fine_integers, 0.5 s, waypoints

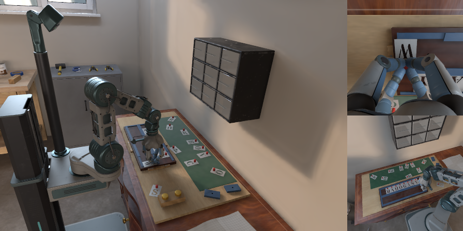R 387 -58 52, 4 -1 -100, 71 70 3, 7, tips 0 -11 158, 13 0 157, 0 14 157, -12 0 157. Base. Camera 91 -989 775, 36 83 -43, 93 -37 4
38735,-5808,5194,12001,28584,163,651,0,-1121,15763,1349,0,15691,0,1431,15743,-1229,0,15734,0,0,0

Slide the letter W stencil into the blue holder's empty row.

38807,-4579,4888,12166,28965,-118,0,0,-202,15300,224,0,15071,0,90,15089,9,0,15033,1,0,0
